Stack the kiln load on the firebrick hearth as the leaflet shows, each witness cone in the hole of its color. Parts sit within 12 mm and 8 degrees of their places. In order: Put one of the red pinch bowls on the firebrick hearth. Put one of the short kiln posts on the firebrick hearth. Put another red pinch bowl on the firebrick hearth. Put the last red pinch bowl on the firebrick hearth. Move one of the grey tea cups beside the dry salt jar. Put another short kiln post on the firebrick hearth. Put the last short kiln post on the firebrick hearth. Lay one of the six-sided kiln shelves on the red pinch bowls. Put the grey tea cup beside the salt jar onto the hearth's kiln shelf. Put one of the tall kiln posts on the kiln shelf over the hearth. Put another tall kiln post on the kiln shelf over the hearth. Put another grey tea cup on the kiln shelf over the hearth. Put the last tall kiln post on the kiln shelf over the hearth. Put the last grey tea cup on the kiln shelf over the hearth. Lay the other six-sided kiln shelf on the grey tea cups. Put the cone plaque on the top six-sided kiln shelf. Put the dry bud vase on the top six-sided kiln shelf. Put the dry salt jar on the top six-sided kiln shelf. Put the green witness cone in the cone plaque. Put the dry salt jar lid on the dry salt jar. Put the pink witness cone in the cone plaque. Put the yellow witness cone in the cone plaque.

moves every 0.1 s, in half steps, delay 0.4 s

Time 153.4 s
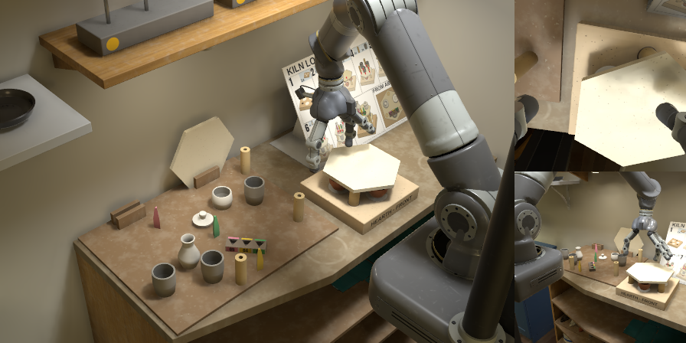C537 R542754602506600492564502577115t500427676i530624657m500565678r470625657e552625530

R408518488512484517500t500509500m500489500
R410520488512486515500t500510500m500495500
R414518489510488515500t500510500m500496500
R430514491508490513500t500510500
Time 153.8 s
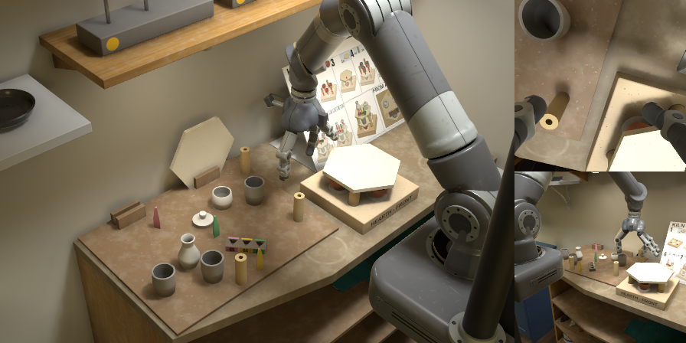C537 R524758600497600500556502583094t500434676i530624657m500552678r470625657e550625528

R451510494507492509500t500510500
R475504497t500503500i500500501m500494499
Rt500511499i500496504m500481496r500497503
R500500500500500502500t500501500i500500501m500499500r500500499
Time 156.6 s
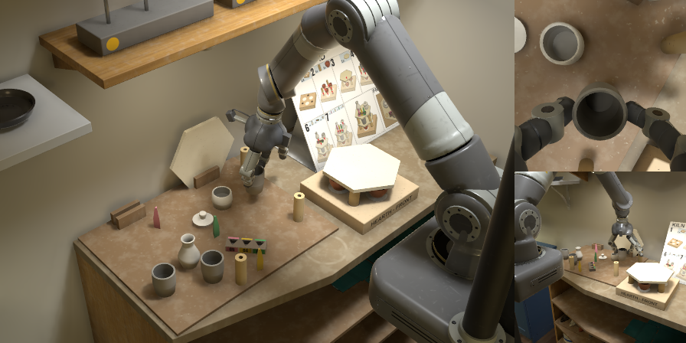C537 R499766597483598508544500590045t500464676i530603674m500532678r470604672e545628529

R578462508500502500500
R586458509
R590456508
R590456508500502500500
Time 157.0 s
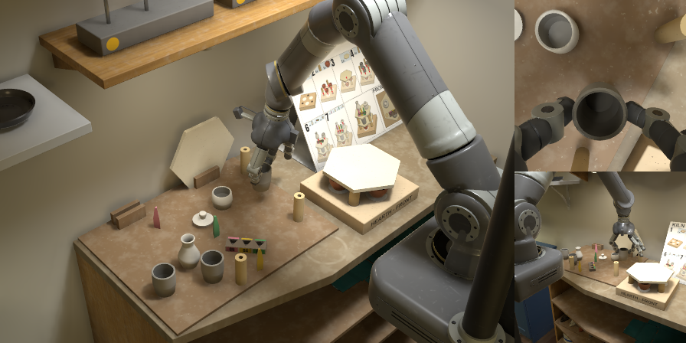C537 R507762597483598509544500590045t500464676i530607671m500532678r470596675e550624528

R590458506
R590458506
R588458508498502498500
R590464510
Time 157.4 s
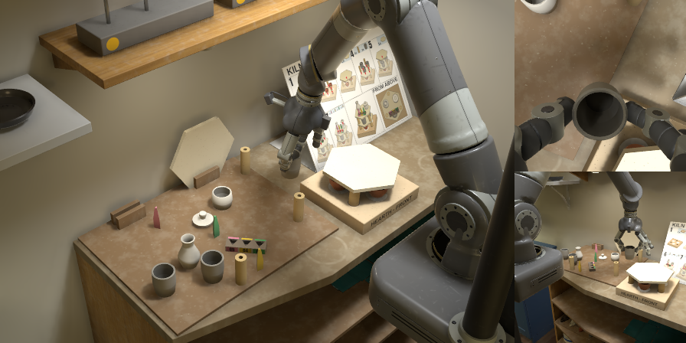C537 R527752599482598509545500589045t500464676i530608670m500532678r470594676e562616525

R586476509500502500500
R555514505
R522548501
R502552500
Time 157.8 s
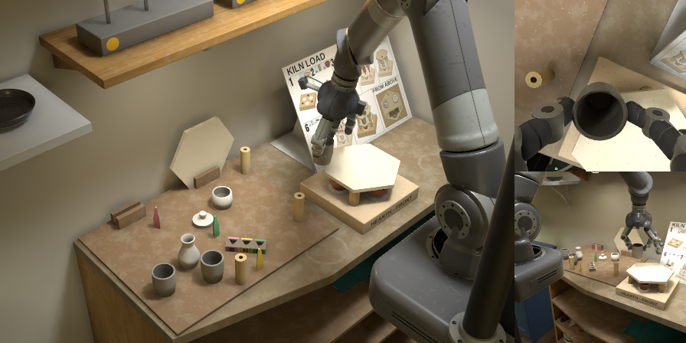C537 R544744601483598509546500589045t500464676i530608670m500532678r470594676e570612522

R500534500t500507499m500490498
R502514500t500502499m500496499
Rt500499500m500501500
Rt500498500m500502500
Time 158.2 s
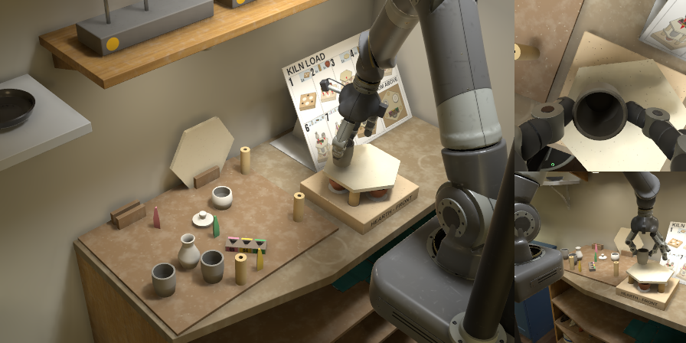C537 R554750602483598509546500589045t500464676i530608670m500532678r470594676e575612526

Rt500497500m500503500
Rt500496500m500504500
R500498500t500492500i500508494m500508500r500513493
Rt500494500i500507495r500517491
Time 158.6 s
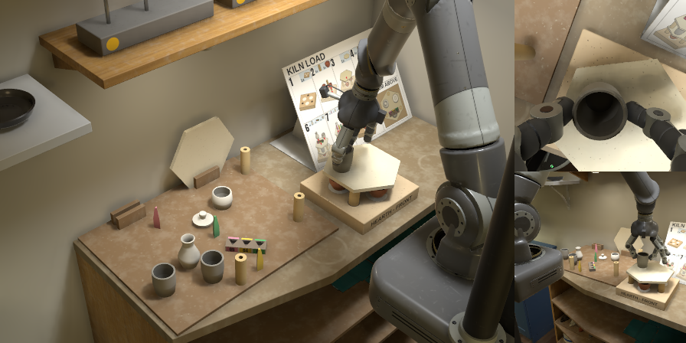C537 R554752602483598510547500589048t500463676i530608670m500534678r470594676e574613527

Ri500512490r500522488
R500496498i500510492r500514491
R500478500i500509493r500512491
R498456498t500504500i500509492m500496500r500507494
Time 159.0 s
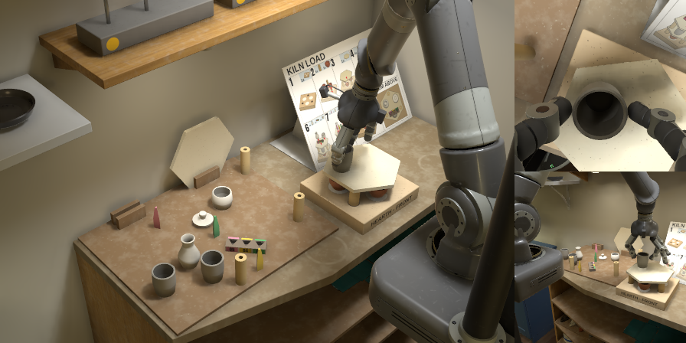C537 R554752602483598510547500589061t500457676i530611668m500541678r470604671e574613527

R488438489500496498500t500512500m500488500
R475436479497490494500m500488500
R453474464497482490500t500502500m500497500
R437524452494476487500t500505499i500497503m500493498r500498501
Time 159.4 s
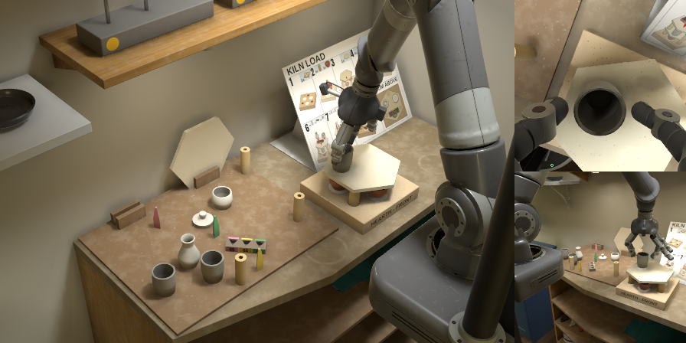C537 R554747601483598510547500589063t500456676i530621660m500542678r470620661e575611523

R430554447494474487500t500501500i500501500m500499500r500500499
R433562451496474486500t500504499i500499501m500494499r500499500
R437560450496474488500t500502501i500501499m500500501r500502498
R441556453496476488500t500502500m500497500r500501500
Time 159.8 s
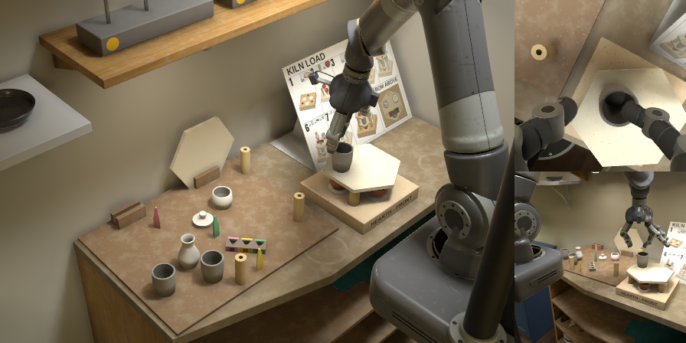C537 R547740595487599507538499593045t500464676i530624657m500533678r470624657e575608517

R451546462497482490500t500505499i500499500m500493498r500498502
R464534473497486494500t500501500i500503497m500501500r500501500
R482518484i500505496
R497506494500498500500i500505496r500502498
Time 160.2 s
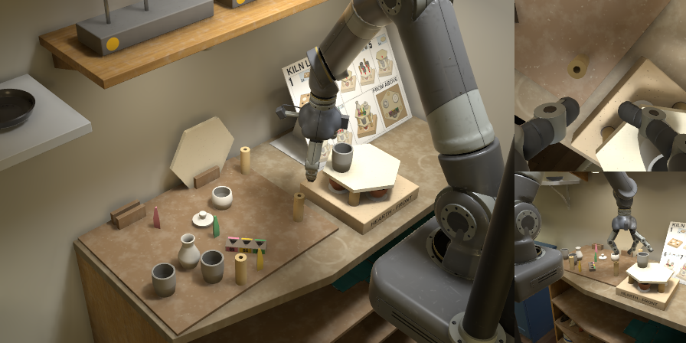C537 R533753584496600502518499598038t500467676i530622659m500529678r470624657e564612519

R502500500i500504497
hold
hold
hold
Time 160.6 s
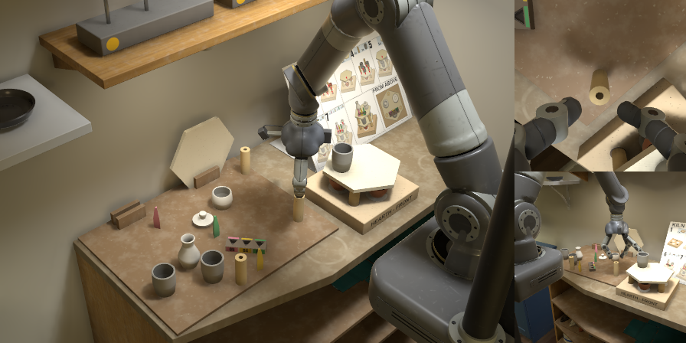C537 R526759579500600500510500599036t500469675i530623659m500528678r470624657e556616520

R500522500t500501500m500499500
R500544500t500505499i500497503m500493498r500497503
R500554500t500501500i500500501m500498500r500500501
R500546500t500505499i500496504m500493499r500496504
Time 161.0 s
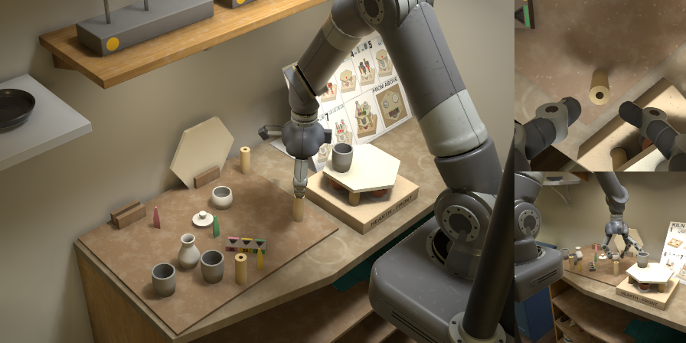C537 R527759579500600500510500599038t500468676i530625657m500529678r470625657e556616520

R500528498t500504500i500501499m500498501r500501499
R500510500m500497501
Rt500503501m500497501
Rt500503501
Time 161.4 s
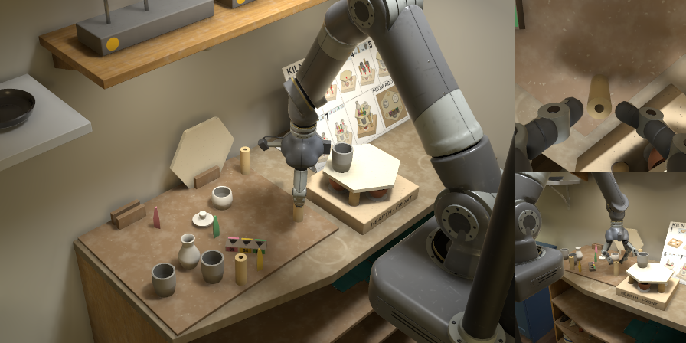C537 R527770579500600500510500599031t500471675i530623658m500525677r470624658e552621526

Rt500500501m500499499
R500498500t500504498i500500499m500492497r500501499
R500482500t500508497i500497503m500486495r500497503
R500466500t500511496i500493506m500483494r500493506
R500458498i500492506r500491507
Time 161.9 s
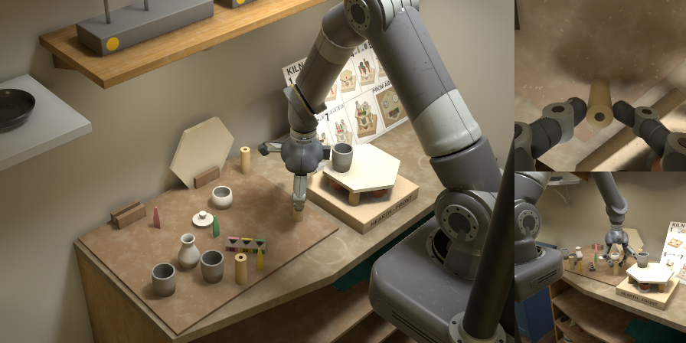C537 R526771579500600500510500599024t500475676i530622659m500522678r470622659e552622526

R500460498t500511496i500492506r500491507
R500476500i500494504r500493505
Ri500494504
R500500502
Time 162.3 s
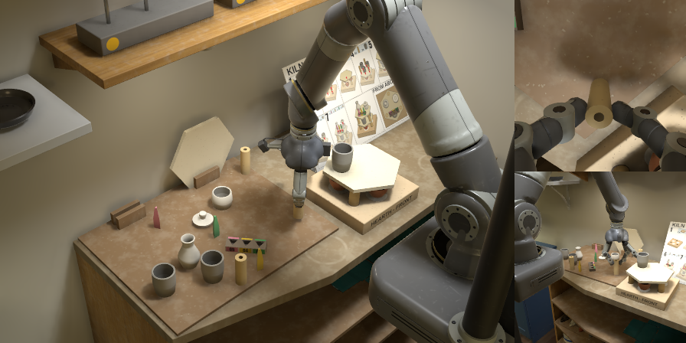C537 R526767579500600500510500599020t500476675i530618663m500520677r470619662e553620524

Ri500494503r500497502
hold
Ri500496502
R500488500i500494503
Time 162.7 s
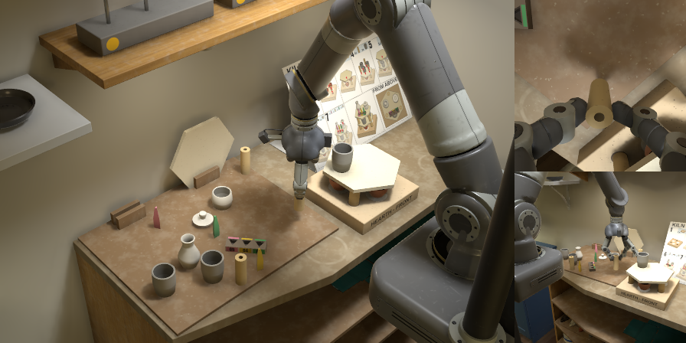C537 R527762579500600500510500599020t500476675i530609669m500520677r470609669e555617521

R500464500
R500436500i500495502
R500414500i500496502
R514408502500504500500
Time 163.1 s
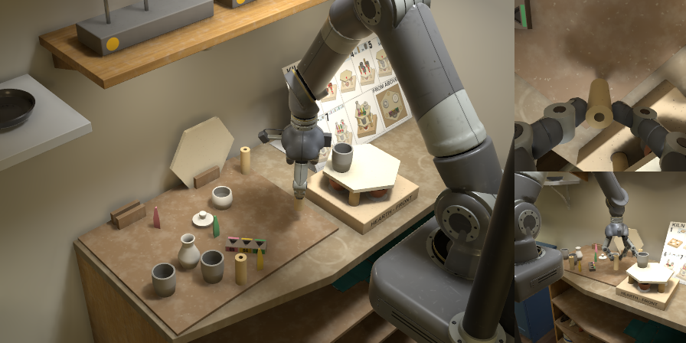C537 R527762579500600500510500599020t500476675i530603673m500520677r470607671e555618521

R539416507500512498500
R568444513498520498500
R589480516498528500500
R599506519498532500500
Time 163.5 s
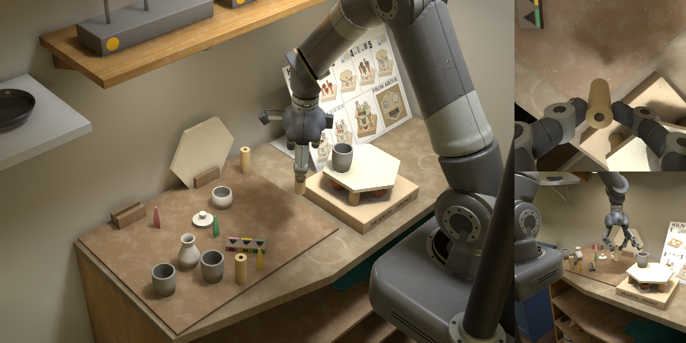C537 R527744579499600501511499599020t500476675i530596676m500520677r470607671e563610513

R604518520500532500500
R591528518500528500500
R568540513500522500500
R542542509500514498500
